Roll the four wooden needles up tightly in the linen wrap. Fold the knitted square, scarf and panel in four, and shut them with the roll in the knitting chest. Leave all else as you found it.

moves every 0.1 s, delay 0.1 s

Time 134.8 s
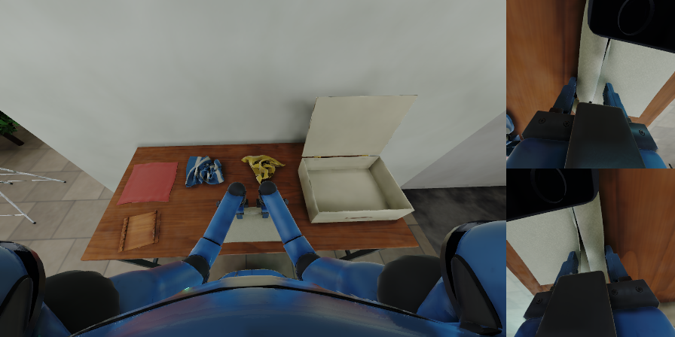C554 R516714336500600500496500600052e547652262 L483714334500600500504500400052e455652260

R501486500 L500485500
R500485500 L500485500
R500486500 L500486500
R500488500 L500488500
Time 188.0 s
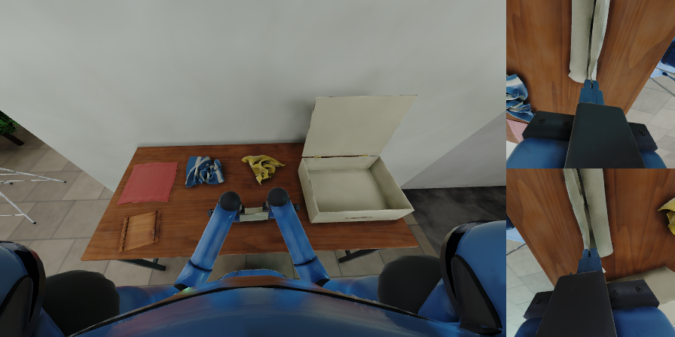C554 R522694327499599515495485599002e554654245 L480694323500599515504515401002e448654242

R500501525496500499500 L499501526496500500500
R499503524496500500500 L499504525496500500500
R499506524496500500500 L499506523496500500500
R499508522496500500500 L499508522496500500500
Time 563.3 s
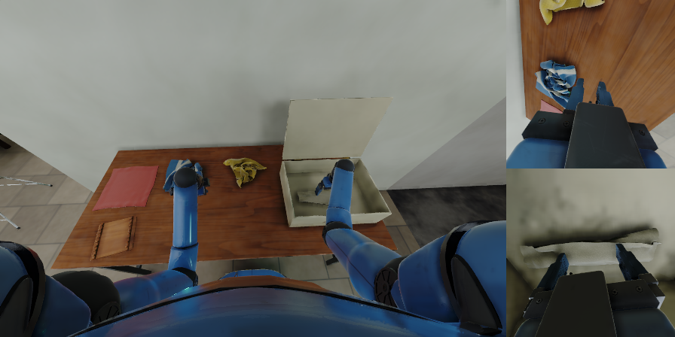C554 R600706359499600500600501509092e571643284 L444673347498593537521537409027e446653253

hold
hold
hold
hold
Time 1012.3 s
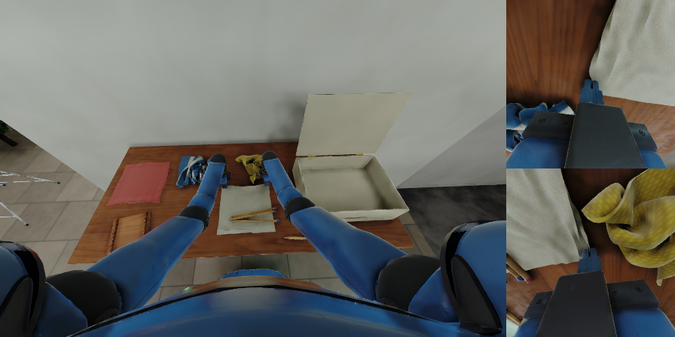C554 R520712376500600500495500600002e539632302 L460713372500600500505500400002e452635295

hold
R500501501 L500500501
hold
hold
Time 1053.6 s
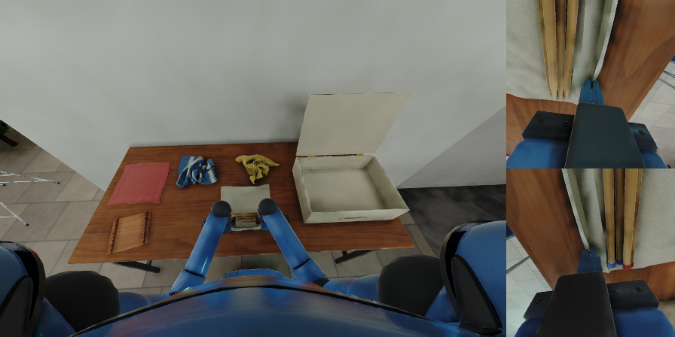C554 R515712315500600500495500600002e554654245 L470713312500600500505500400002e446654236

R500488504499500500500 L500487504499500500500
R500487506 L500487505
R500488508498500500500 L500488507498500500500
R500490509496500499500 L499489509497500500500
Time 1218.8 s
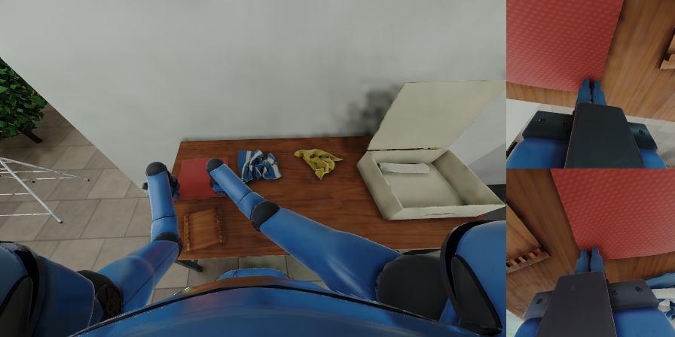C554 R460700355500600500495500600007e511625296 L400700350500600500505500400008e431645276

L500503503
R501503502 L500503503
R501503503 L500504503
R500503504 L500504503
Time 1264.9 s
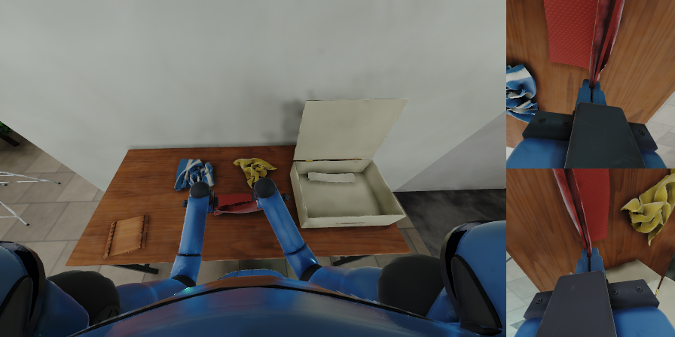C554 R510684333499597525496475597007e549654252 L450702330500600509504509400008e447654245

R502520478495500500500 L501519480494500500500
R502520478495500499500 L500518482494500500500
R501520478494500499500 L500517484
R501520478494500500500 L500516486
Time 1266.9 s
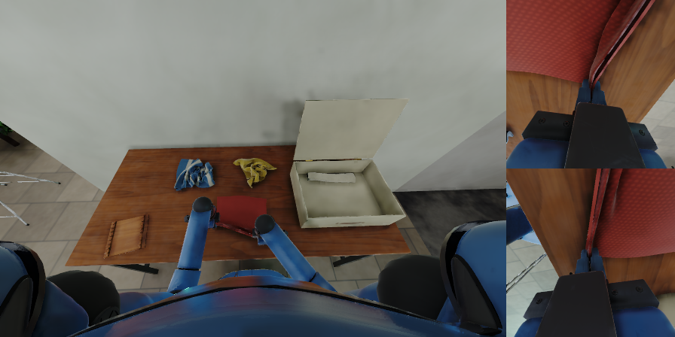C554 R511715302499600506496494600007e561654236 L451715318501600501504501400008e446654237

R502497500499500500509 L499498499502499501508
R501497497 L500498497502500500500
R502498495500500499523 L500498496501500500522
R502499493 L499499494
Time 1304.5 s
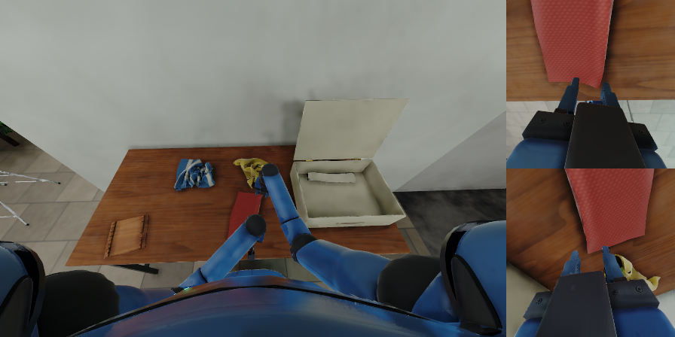C554 R513704355490599506406488531043e544648275 L495704301492599510595510470043e445654238

R508501492497516501500 L480500510502517500500
R507500490497517501503 L482500512502517499503
R506500489497517501500 L482500512502517499500
R505500488497517501500 L483500513502517499500
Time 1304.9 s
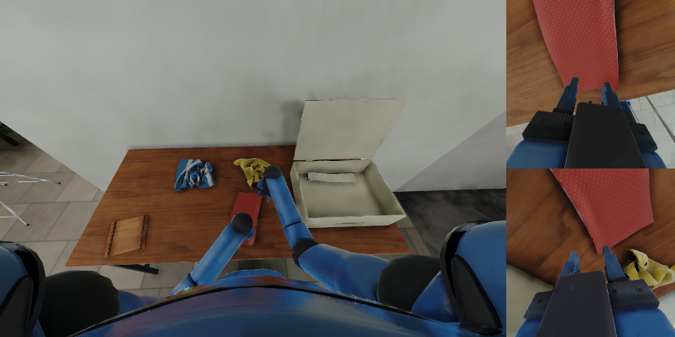C554 R515704351490599505415489551046e545649272 L488704305496599513585510449046e442654234

R503500487497517501500 L485500514501517499500
R501500487498517501504 L486500514501517499504
R500499487498516501500 L488500515502517499500
R499500486497516502500 L489500515501517499500
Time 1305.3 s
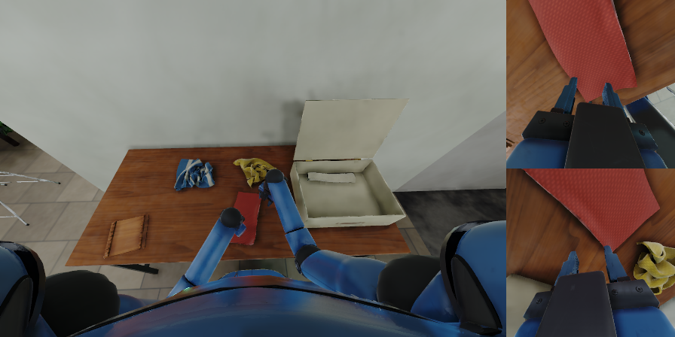C554 R516704345490599504431490572050e547651268 L481704311502599515570510429050e442654232

R497500486497517502500 L491499516501518499500
R496500486498517502503 L492499516501518498503
R494500486498517502500 L493500515500517498500
R493500486498516503500 L494500515500517499500
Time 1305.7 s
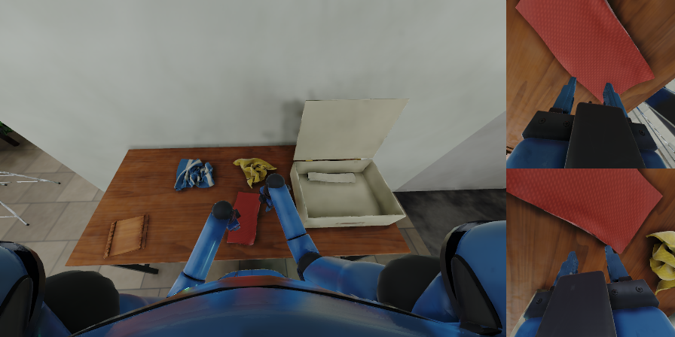C554 R515704339487599504455491589053e548653261 L477704319510598514545508411053e445654235

R492500487498516503500 L496500514500517499500
R490500487498517503503 L498499514500517499504
R489500488498517503500 L499499513500517499500
R488500489498516503500 L500499513500517498500
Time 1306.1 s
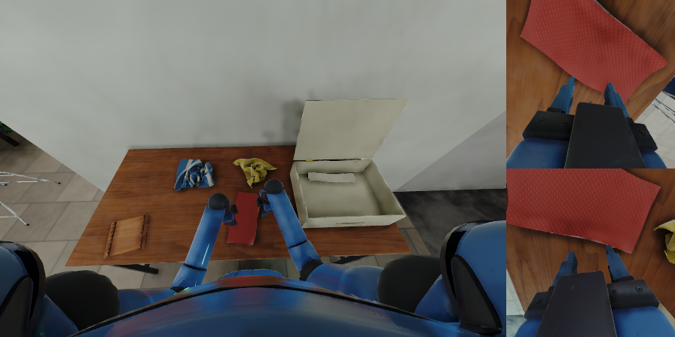C554 R511704333484599504480492598056e549653256 L476704325515598511521508402057e447654241

R487499491498516503500 L501500512499517498500
R486500491499516503503 L501500511499517499500
R487500492499515503500 L502500509499516499500
R488500494499514503500 L503499507499514499503
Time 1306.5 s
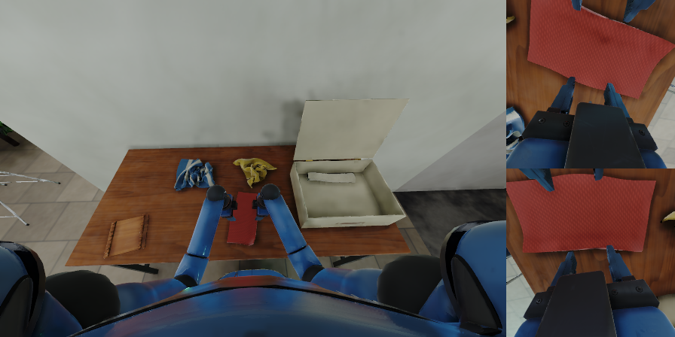C554 R505704329481598507504494600059e550654253 L476704330519598505495506400057e449654249

R491500495499511502500 L502499505499511499500
R493500496499507501500 L502499504500507500500
R496500498500504501500 L501500502500504500500
hold
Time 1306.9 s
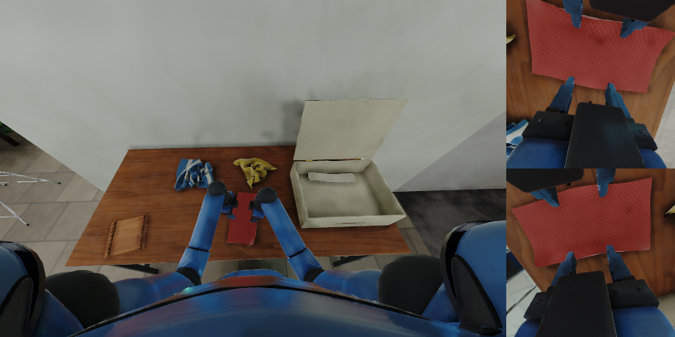C554 R502704328480598508516495599059e550654252 L477704331520598502484505401060e449653252

hold
hold
R500509501498499500500 L499510500499499500500
R500519502497498500500 L499519500497498500500
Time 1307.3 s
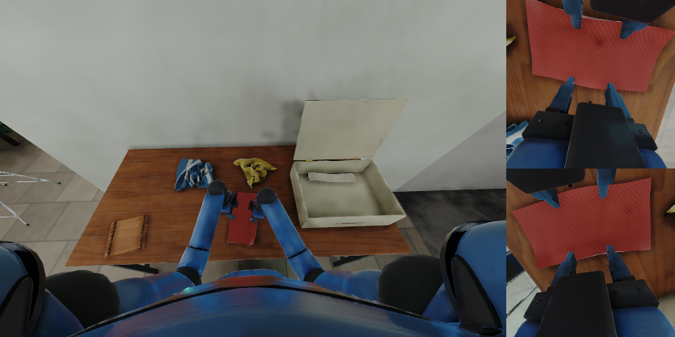C554 R501706328479598507517496599059e550654252 L477706331521598501483505402060e449653253

R499522503497497500500 L499522501496497500500
R499521503497497500500 L499521501497497500500
R500515501 L499516500
R500509500 L500509500
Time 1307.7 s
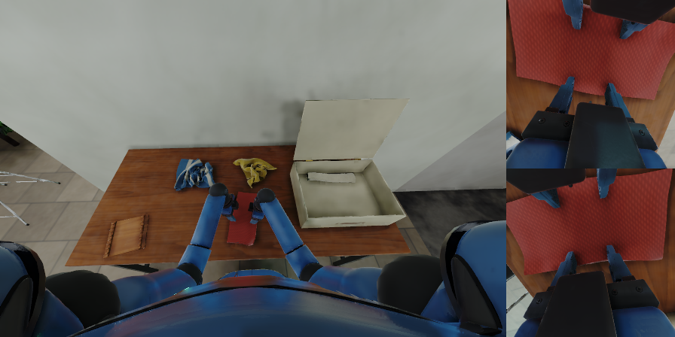C554 R501715328479598503513500599059e549653255 L477715331521598497487500401060e449653254

R500505499 L500505499500500500500
R500505499 L500503500
R500506499 L500502501
hold
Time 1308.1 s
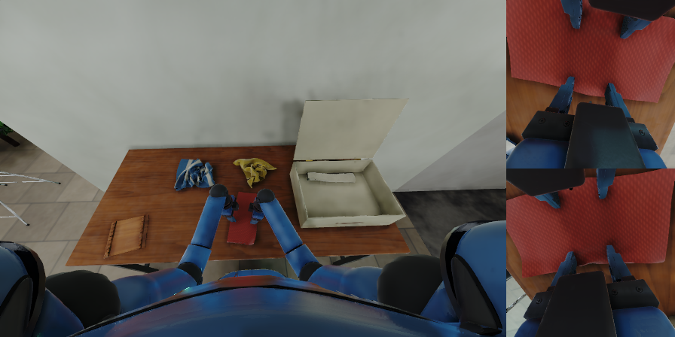C554 R501715329479598502513500599059e548653256 L477716332521598497487500401060e449653255

L500502500
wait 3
R500504500
L500503500
R500503499
L500503500
R500503500
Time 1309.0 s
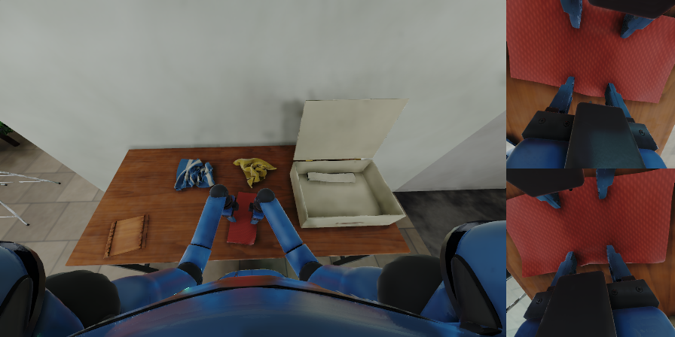C554 R501715329479598502513500599059e548653256 L477716332521598498487500401060e449653255

R500503500500500500497 L500503500500500500496
L500504500
R500502500
L500503500
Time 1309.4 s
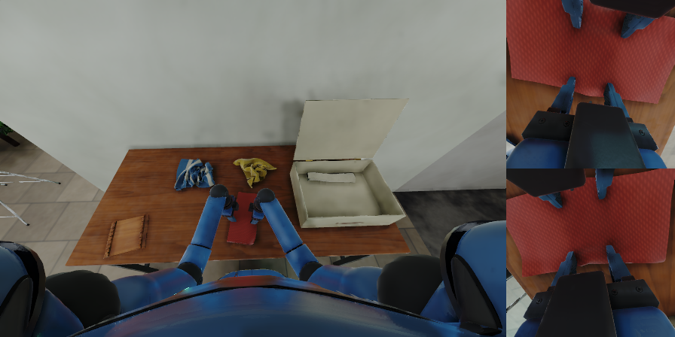C554 R501715329479598502513501599056e548653256 L477717332521598498487500401056e449653255

R500503500500501500496 L500503500500500500495
hold
L500504500
R500502500
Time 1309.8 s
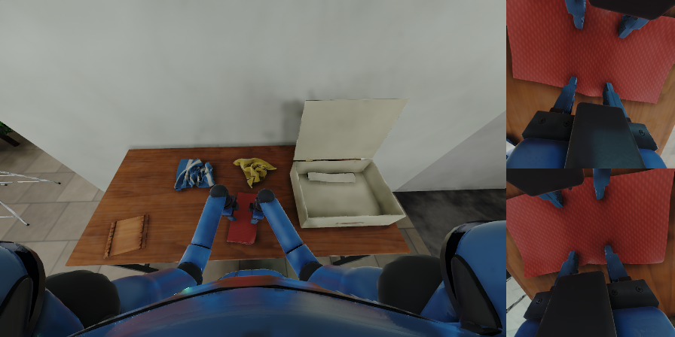C554 R501716329479598502513501599052e548653256 L477717332521598498487500401052e449653255

R500503500500500500496 L500503500500500500496
hold
hold
R500503500
R500503500500500500495 L500504500500500500495
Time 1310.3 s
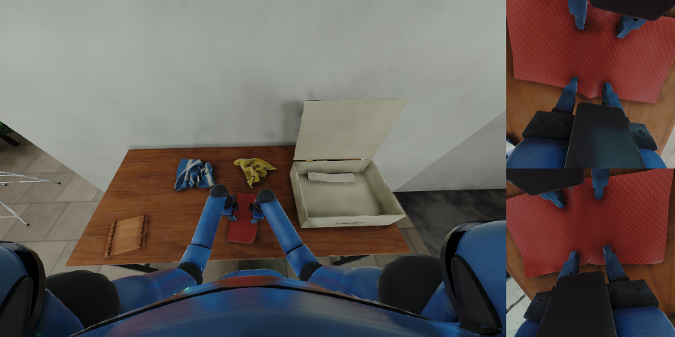C554 R501716329479598502513500599048e548653256 L477717332521598498487500401048e450653255

hold
R500503500500500500496 L500503500500500500496
hold
R500503500500500500496 L500504500500500500496
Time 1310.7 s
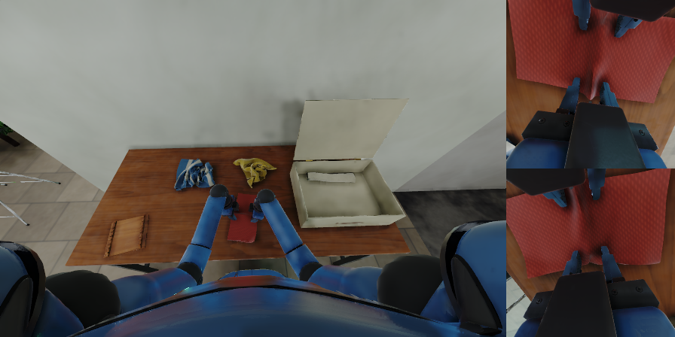C554 R501716329479598503513500599040e548654256 L477717332521598498487500401040e449653256

hold
R500502499500500500495 L500503499499500500495
hold
R500503500499500500496 L500504500500500500496
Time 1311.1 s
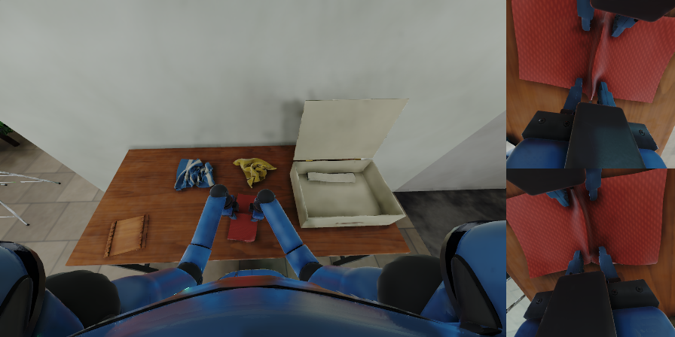C554 R501716329479598503513499599032e549654256 L477716332521598497487500401032e450653256

hold
R500502500500500500495 L499503499500500500495
hold
R500503500500500500495 L500504500500500500496
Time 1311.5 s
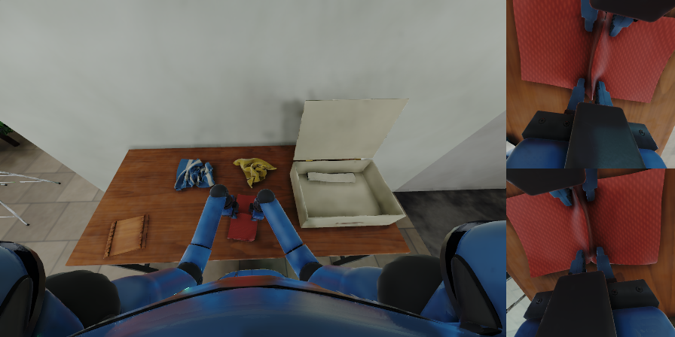C554 R501716329479598503513500599024e549654256 L477716332521598498487501401024e449653255

hold
R500503500499500499495 L500504500499500500494
hold
R500502500500500500496 L500504500500500500495
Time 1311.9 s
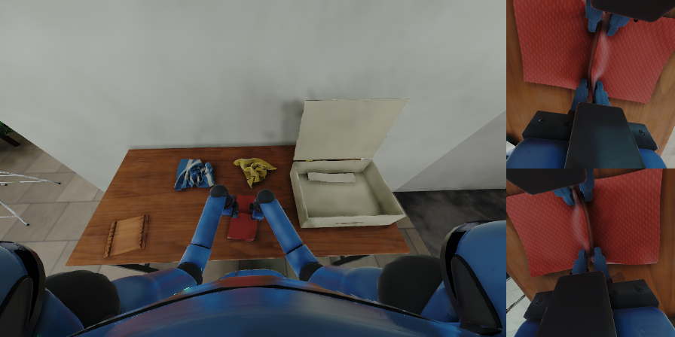C554 R501716329479598503513500599016e548653256 L477717332521598498487500401016e450653256

hold
R500503500500500500496 L500504499500500500495
hold
L499504499499500500495
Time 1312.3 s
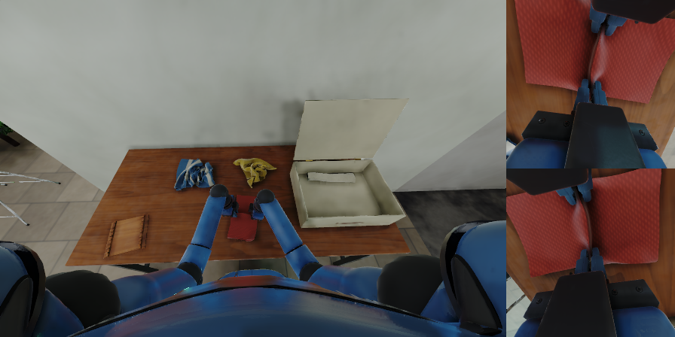C554 R501716329479598503513500599009e548654256 L477716332521598498487501401011e449653255

L499504499499500500495
L499504499499500500495
L499504499499500500495
hold
hold
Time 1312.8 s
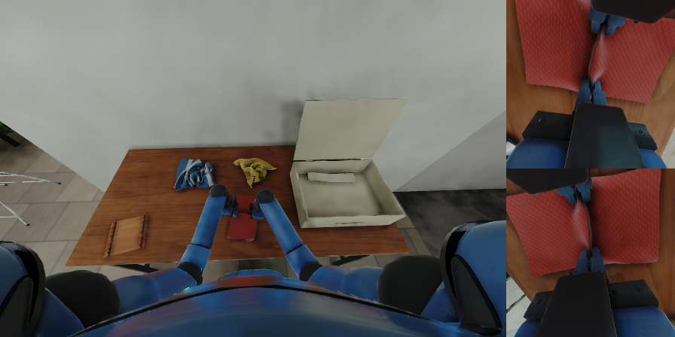C554 R501716329479598503513500599009e548654256 L477716332521598498486501401009e449653256

R500502500
hold
R500503500
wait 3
L500505499
hold
L499504499
hold
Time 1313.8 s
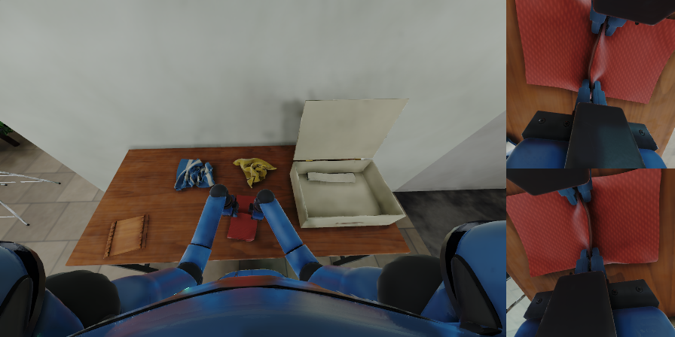C554 R501716329479598503513500599009e548654256 L477716333521598498486501401009e449653256

hold
hold
L499505499
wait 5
L499504498
hold
L499505499
hold
hold
hold
L499504499
hold
hold
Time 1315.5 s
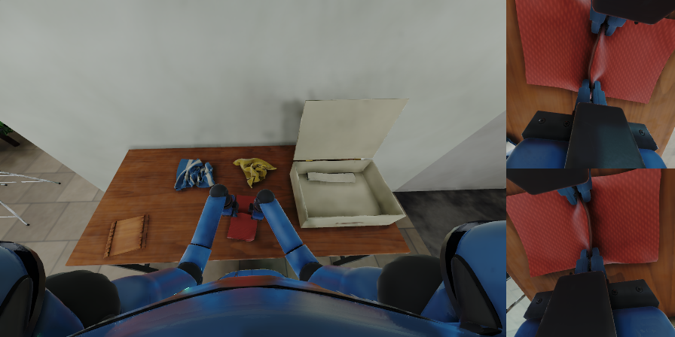C554 R501716329479598503513500599009e548654256 L477716332521598498486501401008e449653256

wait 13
R500502500
hold
R500503500
hold
hold
hold
hold
hold
hold
hold
hold
hold
hold
hold
R500500501
hold
hold
hold
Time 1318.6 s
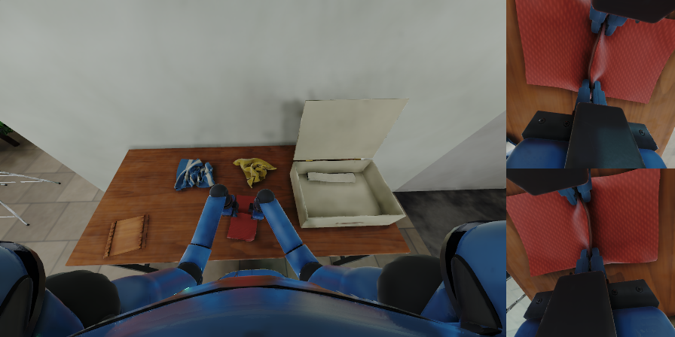C554 R501716329480598503513500599008e548653256 L477716332521598498486501401008e449653256

hold
R500500501
hold
hold
hold
R500501500500500500505
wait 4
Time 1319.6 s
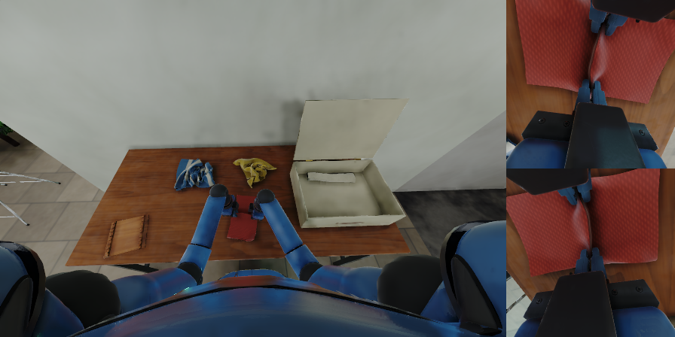C554 R501716329479598503513500599013e548654256 L477716332521598498486501401008e449653255

hold
R500501501500500500493
R500501501500500500493
R499501500500500500493
hold
R500501501
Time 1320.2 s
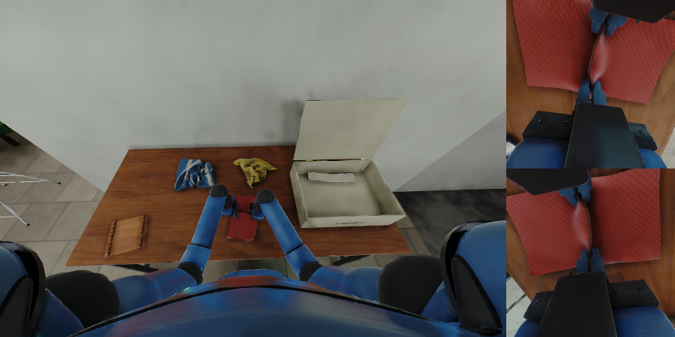C554 R501716329479598503513500599006e548654256 L477716332521598498486501401008e449653255

hold
hold
hold
R500500500500500500490
hold
